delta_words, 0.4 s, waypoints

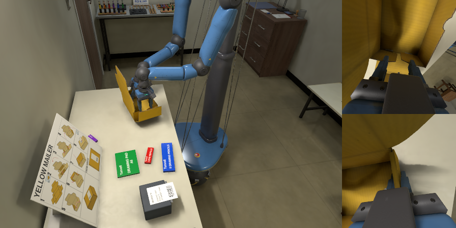R -254 906 1231, -42 88 -21, -46 0 89, 14. L -138 843 1047, -1 100 0, 89 1 46, 56. Base. Camera 929, 1 65 76, 100 -2 0

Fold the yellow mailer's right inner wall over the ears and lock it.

R left 2 down 5 away 1 tipnear 1 tipleft 1 close 3 L left 1 down 5 near 1 tipaway 0 open 1 B500500500
